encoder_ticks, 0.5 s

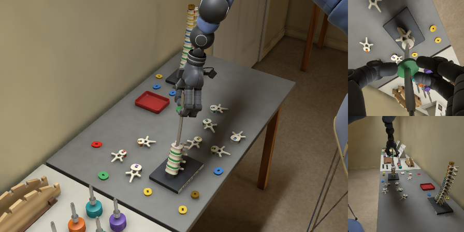R joints 120 35 -114 122 -60 6 64, 692 -75 273, 20 19 -96, -40 91 10, 28, tips 0 -25 158, 15 26 160, -15 25 160. Torso joints 617. Base. Camera 597 1093 1183, 8 -78 -62, -99 -11 0
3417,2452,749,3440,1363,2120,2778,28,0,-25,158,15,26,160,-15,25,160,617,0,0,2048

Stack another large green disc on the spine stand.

3329,2480,727,3458,1451,1983,2746,13,0,-22,156,15,22,158,-15,23,160,617,0,0,2048
